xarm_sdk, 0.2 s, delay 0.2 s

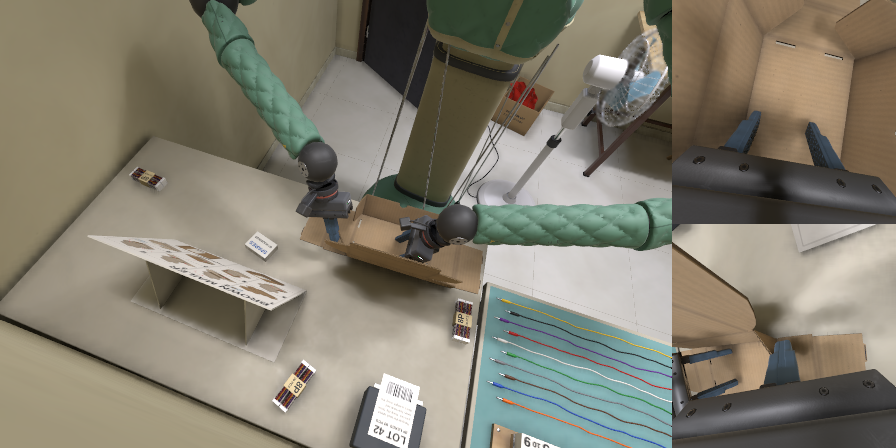R 679 -125 863, 25 38 -89, 21 -92 -33, 0. L 611 32 818, 7 -47 -88, -99 -14 0, 63. Base. Camera 1101 49 1641, -50 -20 -84, -45 89 5
right.set_servo_cartesian([679.5, -124.8, 863.2, -159.5, -18.2, 6.1])
right.set_gripper_position(0)
left.set_servo_cartesian([611.4, 31.8, 817.8, -179.9, -28.1, -81.8])
left.set_gripper_position(489)
base.move(0.0, 0.0, 0.0)

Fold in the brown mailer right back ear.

right.set_servo_cartesian([660.8, -70.1, 860.6, -155.9, -8.2, 7.8])
left.set_servo_cartesian([611.5, 30.3, 808.5, -179.8, -28.1, -81.9])
left.set_gripper_position(492)
base.move(0.0, 0.1, 0.0)
